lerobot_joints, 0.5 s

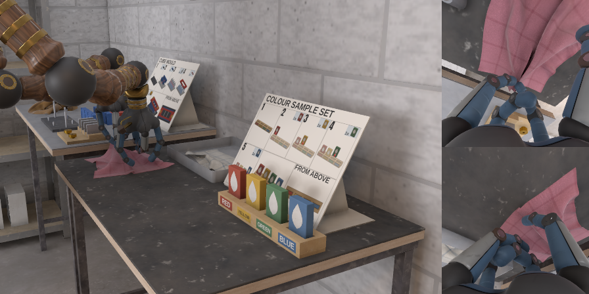R joints 20 41 -87 88 42 -82 -33, 575 107 42, 4 14 -99, -17 98 13, 0, tips 0 24 141, 33 0 179, 0 -23 99, -32 0 179. L joints -72 30 103 111 -30 -102 45, 517 297 65, 0 0 -100, -8 -100 0, 94, tips 0 139 161, 9 0 177, 0 26 113, -11 0 178. Torso joints 511. Base. Camera 374 -1431 487, 28 92 -26, 96 -29 -1
{"right_j1.pos": 19.7, "right_j2.pos": 41.1, "right_j3.pos": -87.2, "right_j4.pos": 87.8, "right_j5.pos": 41.9, "right_j6.pos": -81.6, "right_j7.pos": -33.2, "right_grip.pos": 0, "right_thumb_x.pos": 0.0, "right_thumb_y.pos": 24.3, "right_thumb_z.pos": 141.3, "right_index_x.pos": 32.6, "right_index_y.pos": -0.3, "right_index_z.pos": 179.1, "right_middle_x.pos": 0.0, "right_middle_y.pos": -23.1, "right_middle_z.pos": 98.9, "right_ring_x.pos": -32.1, "right_ring_y.pos": -0.3, "right_ring_z.pos": 179.0, "left_j1.pos": -71.8, "left_j2.pos": 30.0, "left_j3.pos": 102.9, "left_j4.pos": 111.5, "left_j5.pos": -29.9, "left_j6.pos": -102.1, "left_j7.pos": 45.2, "left_grip.pos": 48, "left_thumb_x.pos": 0.0, "left_thumb_y.pos": 139.1, "left_thumb_z.pos": 160.6, "left_index_x.pos": 9.3, "left_index_y.pos": -0.2, "left_index_z.pos": 177.2, "left_middle_x.pos": 0.0, "left_middle_y.pos": 25.6, "left_middle_z.pos": 113.2, "left_ring_x.pos": -10.7, "left_ring_y.pos": 0.4, "left_ring_z.pos": 178.4, "t1.pos": 510.6, "forward.pos": 0.0, "left.pos": 0.0, "turn_left.pos": 0.0}

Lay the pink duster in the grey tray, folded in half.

{"right_j1.pos": 20.9, "right_j2.pos": 40.5, "right_j3.pos": -88.5, "right_j4.pos": 89.8, "right_j5.pos": 40.3, "right_j6.pos": -82.1, "right_j7.pos": -32.3, "right_grip.pos": 0, "right_thumb_x.pos": 0.0, "right_thumb_y.pos": 30.3, "right_thumb_z.pos": 131.3, "right_index_x.pos": 32.7, "right_index_y.pos": -0.3, "right_index_z.pos": 179.1, "right_middle_x.pos": 0.0, "right_middle_y.pos": -23.4, "right_middle_z.pos": 105.5, "right_ring_x.pos": -32.2, "right_ring_y.pos": 0.6, "right_ring_z.pos": 179.3, "left_j1.pos": -71.8, "left_j2.pos": 30.0, "left_j3.pos": 102.9, "left_j4.pos": 111.4, "left_j5.pos": -30.0, "left_j6.pos": -102.1, "left_j7.pos": 45.2, "left_grip.pos": 48, "left_thumb_x.pos": 0.0, "left_thumb_y.pos": 138.5, "left_thumb_z.pos": 161.2, "left_index_x.pos": 3.0, "left_index_y.pos": -0.1, "left_index_z.pos": 173.8, "left_middle_x.pos": 0.0, "left_middle_y.pos": 25.7, "left_middle_z.pos": 114.0, "left_ring_x.pos": -3.3, "left_ring_y.pos": 0.4, "left_ring_z.pos": 174.4, "t1.pos": 510.7, "forward.pos": -0.1, "left.pos": 0.0, "turn_left.pos": 0.0}
